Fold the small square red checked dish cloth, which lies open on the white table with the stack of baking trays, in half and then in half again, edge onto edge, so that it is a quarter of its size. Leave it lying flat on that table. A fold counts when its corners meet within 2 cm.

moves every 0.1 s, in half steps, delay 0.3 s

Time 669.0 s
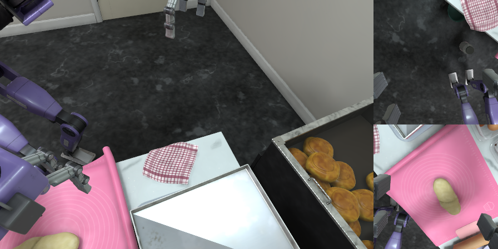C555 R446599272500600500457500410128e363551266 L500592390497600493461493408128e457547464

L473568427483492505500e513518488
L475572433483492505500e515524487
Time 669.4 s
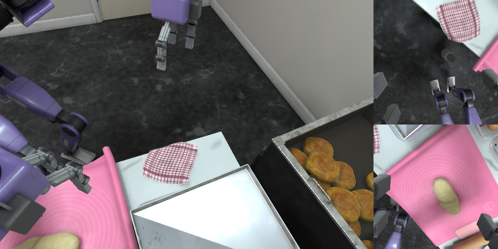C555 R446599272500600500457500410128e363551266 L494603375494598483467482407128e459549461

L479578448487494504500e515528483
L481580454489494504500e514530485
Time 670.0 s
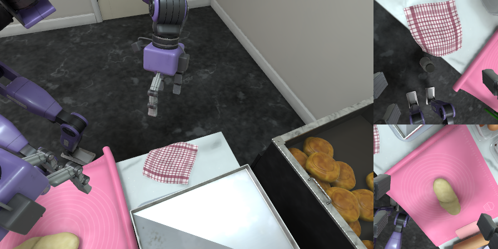C555 R446599272500600500457500410128e363551265 L487629357491594468475467409128e464558455

L499504498
hold
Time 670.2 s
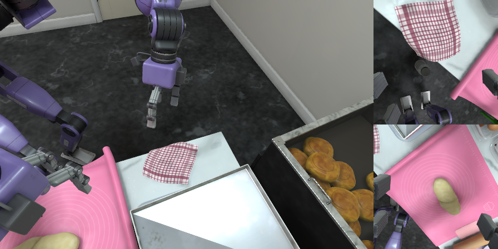C555 R446599272500600500457500410128e363551265 L486637353490593465477463410128e466561454

L500500500500500500482
L505506488
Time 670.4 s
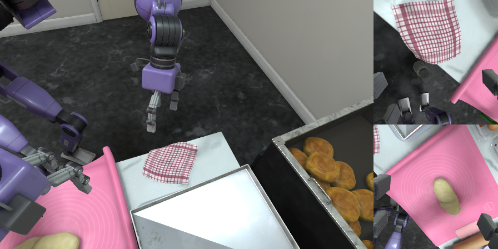C555 R446599272500600500457500410128e363551265 L486638352491593464478463410128e466563453

L512512471500500500464
L516522457
L517528453500500500460
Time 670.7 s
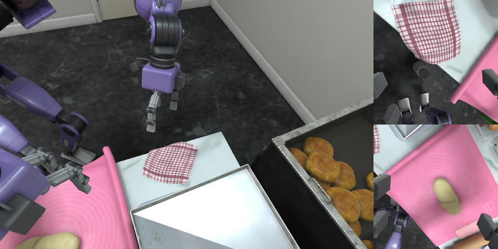C555 R446599272500600500457500410128e363551265 L486638352491593464478463410128e466563453

L517536453500500500460
L517542453500500500462
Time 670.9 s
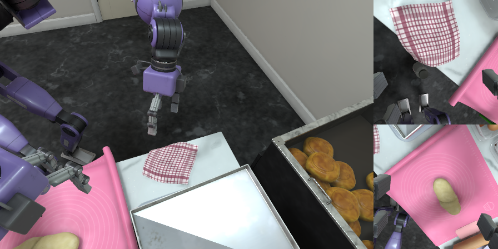C555 R446599272500600500457500410128e363551265 L487640348491593464478463410122e468564447

L515550453e508524445
L513556454499500498487
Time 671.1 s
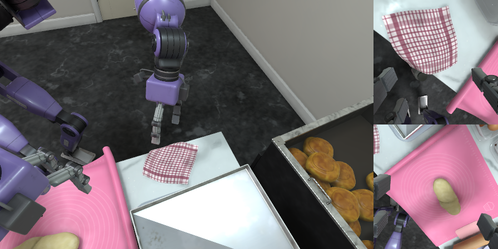C555 R446599272500600500457500410128e363551266 L489643344491593464478463410096e469566444

L511556461
L509552470
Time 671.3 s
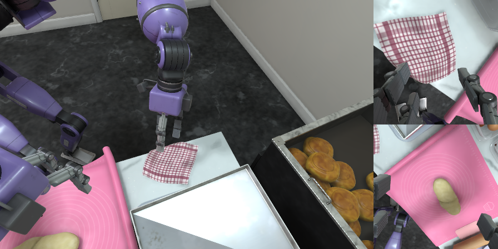C555 R446599272500600500457500410128e363551265 L491649338490593464478463410058e471570435

L507536481
hold
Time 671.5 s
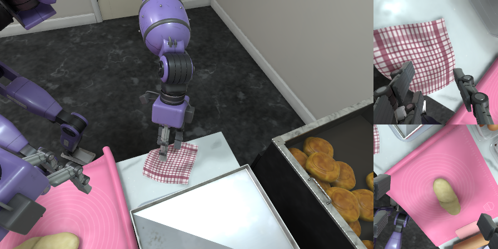C555 R446599272500600500457500410128e363551265 L492653334490593464477463410051e471572432

hold
L501500502
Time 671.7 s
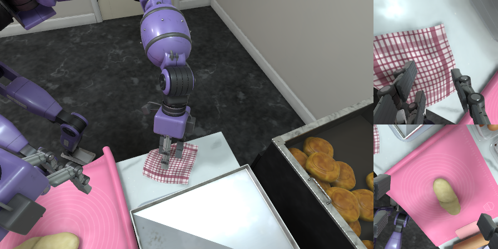C555 R446599272500600500457500410128e363551266 L493659330490593464477463410049e471576428

hold
hold
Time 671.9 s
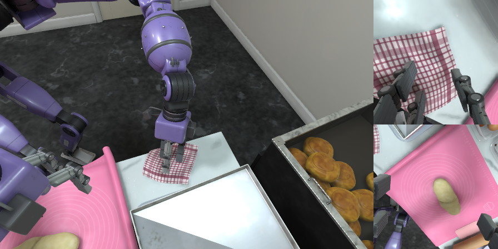C555 R446599272500600500457500410128e363551266 L494661329491593464477463410049e471577426

hold
L501500502
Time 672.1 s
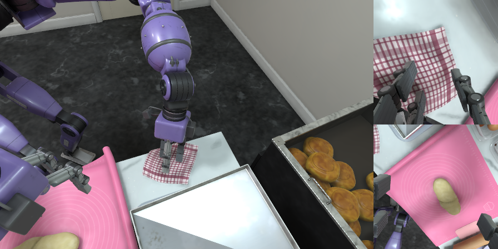C555 R446599272500600500457500410128e363551265 L494661329491593464477463410049e472577427

hold
hold
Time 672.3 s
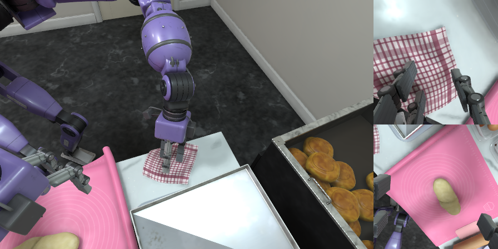C555 R446599272500600500457500410128e363551265 L494661330491593464477463410049e472577427

hold
L499506498
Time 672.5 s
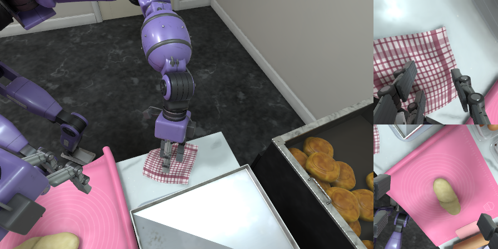C555 R446599272500600500457500410128e363551265 L494661330491593464477463410049e472577427

L499512496
L499516496
L501514496
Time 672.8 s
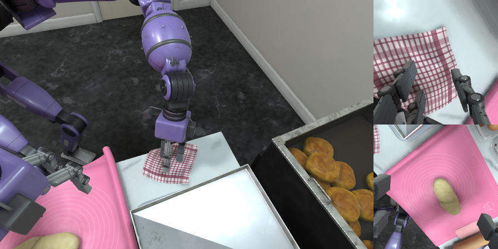C555 R446599272500600500457500410128e363551265 L494662330491593464477463410049e472578427

L499514498
hold
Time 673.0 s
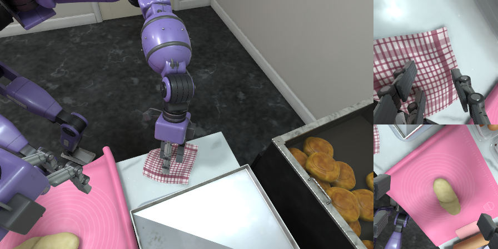C555 R446599272500600500457500410128e363551265 L494663329491593464477463410049e472579426

hold
hold
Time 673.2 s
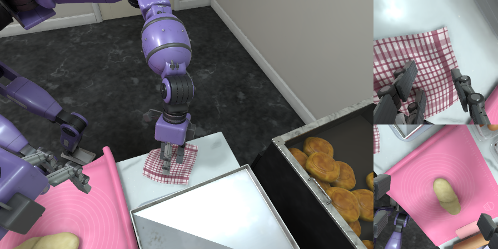C555 R446599272500600500457500410128e363551266 L494664329491593464477463410049e472579426

L497508499
hold
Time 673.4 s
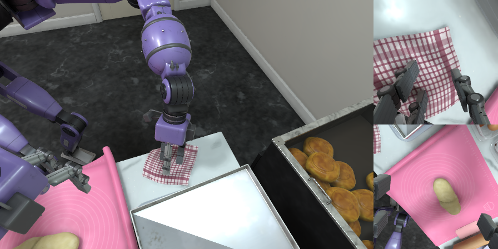C555 R446599272500600500457500410128e363551265 L494664329491593464477463410048e472579426

hold
L500508500498496501500
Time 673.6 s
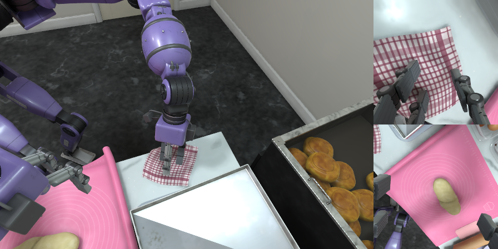C555 R446599272500600500457500410128e363551265 L494664329491593464477463410048e472579426

L500508500498490501500
L502508499501480502500
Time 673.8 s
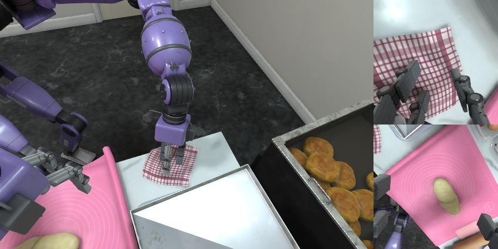C555 R446599272500600500457500410128e363551265 L494664329491593464477463410048e472579426

L504506499501470502500
L506506500500466500500
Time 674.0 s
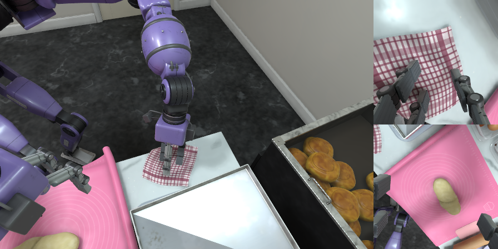C555 R446599272500600500457500410128e363551265 L494664329492593464479463410048e472579426

L507504502498466501500e497478499
L507504502500466500500
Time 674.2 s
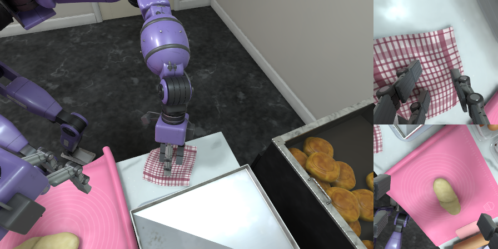C555 R446599272500600500457500410128e363551265 L494665329495593463487463408048e472578426

L508504499500466500500
L506506500500466500500
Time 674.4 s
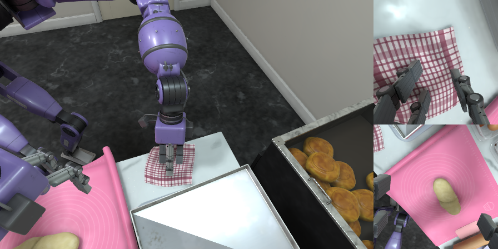C555 R446599272500600500457500410128e363551265 L495665329500593463499463407048e471577426

L507504502500468500500
L505504503500476500500
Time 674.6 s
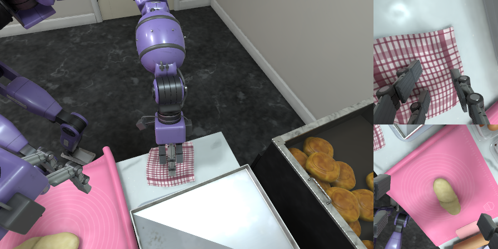C555 R446599272500600500457500410128e363551266 L496665329505593463511463408048e471574426

L503504501500484500500
L500498500
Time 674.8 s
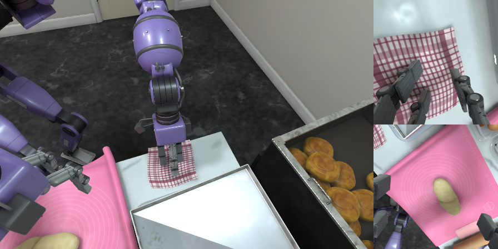C555 R446599272500600500457500410128e363551266 L497665329510593464525463411048e470571424

L500490500500498500517
L499470503e496476508
